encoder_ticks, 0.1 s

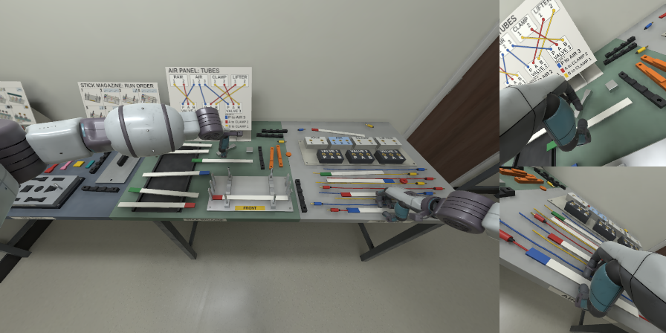R joints 88 95 -99 118 40 -29 53, 514 -533 818, 0 1 -100, 100 -1 0, 5, tips 24 39 133, 27 75 134, 8 54 86. L joints 103 42 -95 105 44 -67 74, 769 113 907, -1 1 -100, -100 0 1, 11, tips 24 -36 133, 26 -80 136, 9 -55 93. Torso joints 475. Base. Head 0 48. Camera 197 1 1436, 67 0 -74, 0 -100 0
3047,3132,919,3387,2509,1720,2653,5,24,39,133,27,75,134,8,54,86,3225,2527,963,3241,2548,1280,2892,11,24,-36,133,26,-80,136,9,-55,93,475,0,0,2048,2047,2593

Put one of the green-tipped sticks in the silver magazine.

3045,3129,916,3384,2507,1720,2654,2,24,40,132,27,74,134,8,54,86,3206,2525,963,3211,2535,1312,2882,11,24,-36,133,26,-80,136,9,-55,93,475,0,0,2048,2048,2592
